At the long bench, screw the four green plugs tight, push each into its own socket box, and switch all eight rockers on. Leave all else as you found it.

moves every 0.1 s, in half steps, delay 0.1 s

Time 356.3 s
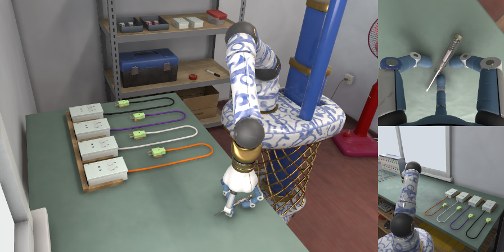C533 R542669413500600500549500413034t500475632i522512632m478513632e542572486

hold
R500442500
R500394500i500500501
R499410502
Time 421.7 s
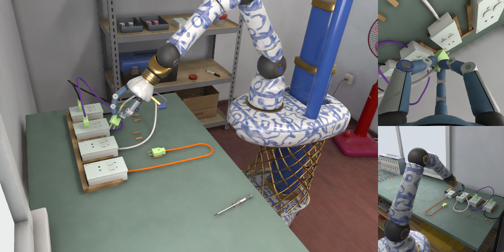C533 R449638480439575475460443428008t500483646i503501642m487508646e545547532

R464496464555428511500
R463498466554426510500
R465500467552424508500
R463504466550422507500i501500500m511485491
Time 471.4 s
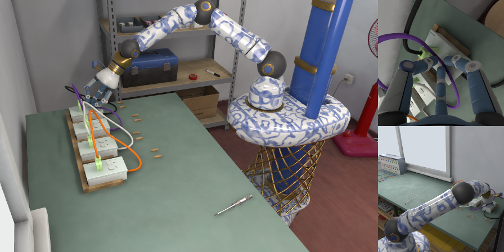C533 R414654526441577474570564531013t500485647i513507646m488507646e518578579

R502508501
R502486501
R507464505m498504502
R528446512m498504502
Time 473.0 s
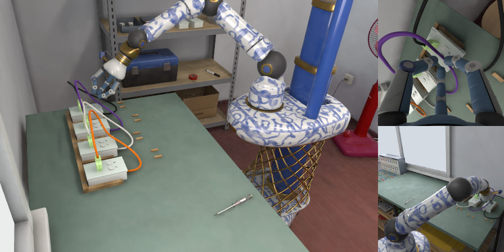C533 R420646529441577474570564531014t500485647i513507646m487508646e523572581

R473528486
R482526490
R489524494
R496528499
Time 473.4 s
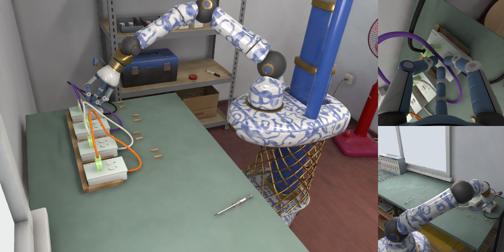C533 R415652526442577474570564531014t500485647i513507646m487508646e519577578

R498532499
R501522498
R500510500
R500486500m499502502
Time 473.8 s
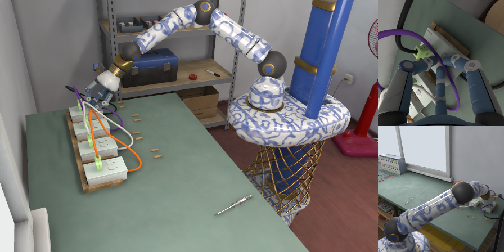C533 R415655526441576474570565531012t500484647i513504645m488505645e518577578

R505460504i501505502m499503502
R526442511
R544442520i500501501
R535464514i500499500
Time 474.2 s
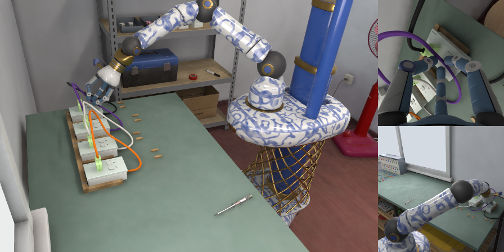C533 R418648528441576474570564531015t500485647i513509647m487508647e524571581

R515486505m500499500
hold
R500500500
hold
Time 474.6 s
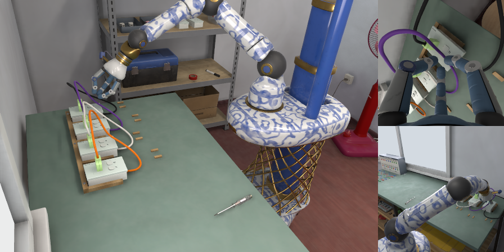C533 R421644529441577474570564531014t500485647i513508647m487507647e526569582

hold
hold
hold
R489512496
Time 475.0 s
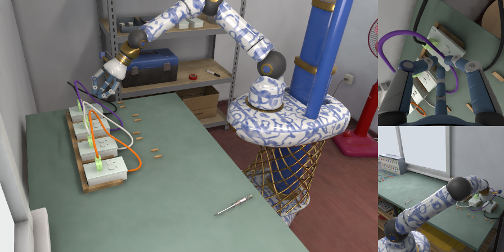C533 R421644529441577474570564531014t500485647i513508647m487507647e526569582

R476522489
R470530488
R474528489
R482524491
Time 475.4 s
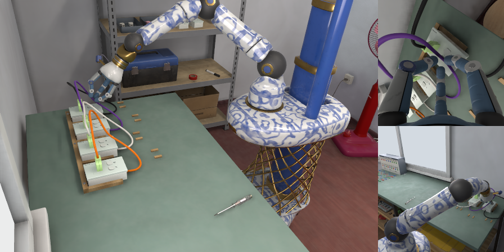C533 R417649527442577474570564531014t500485647i513508647m487507647e521575579

R489524494
R496528499
R498534499
R500522500
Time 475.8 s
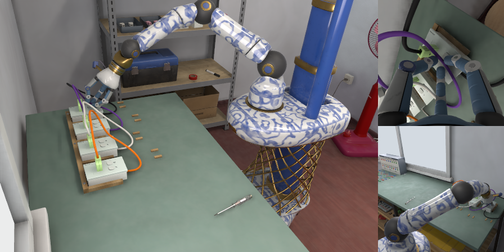C533 R415655526441577474570564531014t500485647i513507647m487507647e519577578

R500510500
R500484500i500503501m500503501
R506460502i501504501m500504501
R526442511i500503501
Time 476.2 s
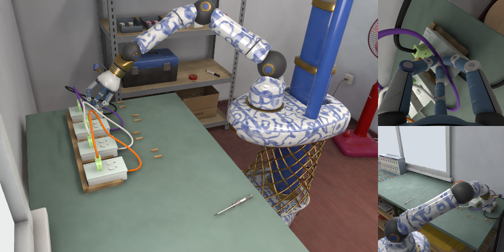C533 R415654526441577474570564531013t500485647i513507646m488507647e520576579

R546442520t500501500m499500500
R535464516t500501500i500499500e532470524
R514486507t500499500
Rt500499500
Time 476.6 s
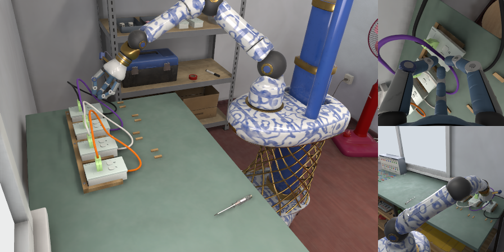C533 R422644529441576474570565531014t500486647i513508647m487507647e526569582

hold
hold
hold
hold
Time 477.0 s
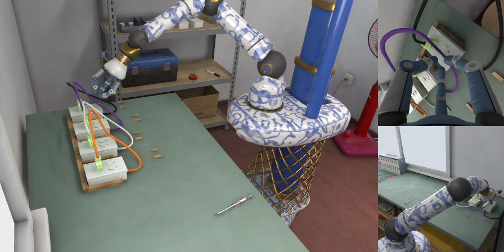C533 R422644529441577474570564531014t500485647i513508647m487507647e526569583

hold
hold
hold
R538452518
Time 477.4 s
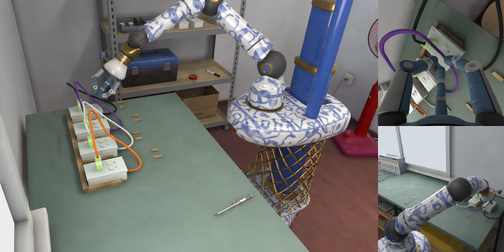C533 R422644530441577474570564531014t500485647i513508647m487507647e526569583

R570412531
R563426526
R523476508
R500498500
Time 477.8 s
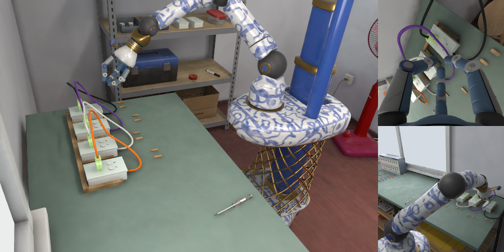C533 R432632534441576474570565531014t500485647i513508647m487507647e537560587

hold
hold
hold
R526470511t500495500i504503500m495503500e527494524
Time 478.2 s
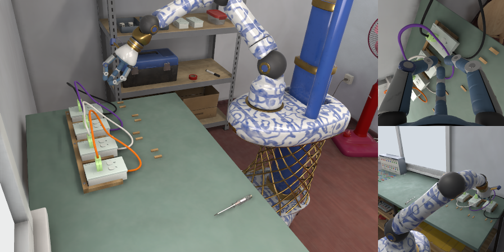C533 R432632534441577474570564531014t500485647i513508647m487507647e537560587

R553440523t500489500i509505500m491506500e558480540
R567424532t500485500i514508500m486508500e573480547
R563432526t500487500i512507500m488507500e569482539
R539458516
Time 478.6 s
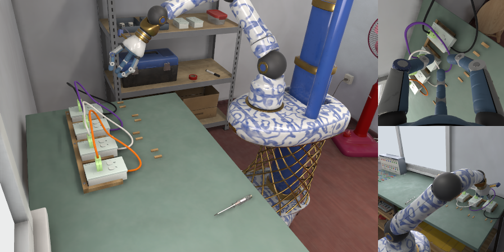C533 R441623538441576474570565531033t500475647i521512647m479512647e547557593

R517482506
hold
hold
hold
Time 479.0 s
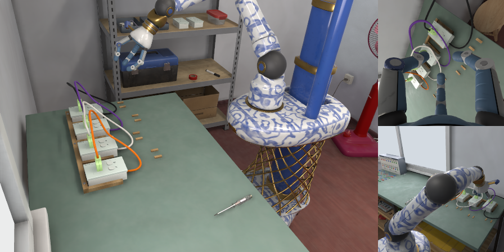C533 R445617540441577474570564531050t500467647i528516647m471516647e552556596

hold
hold
hold
hold
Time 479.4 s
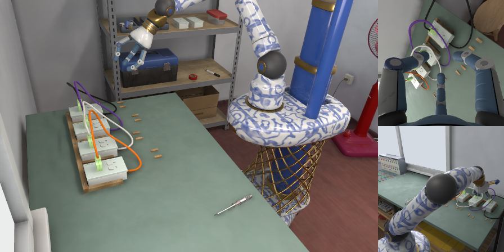C533 R446617540442577474570564531050t500467647i528517647m471516647e552556596

hold
hold
hold
hold
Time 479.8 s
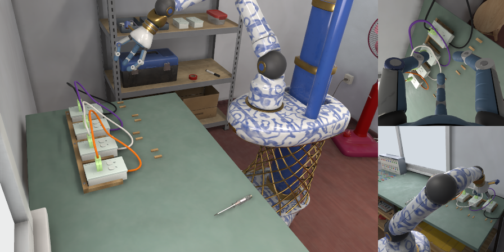C533 R446617540442577474570564531050t500467647i528517647m471516647e552556596

done
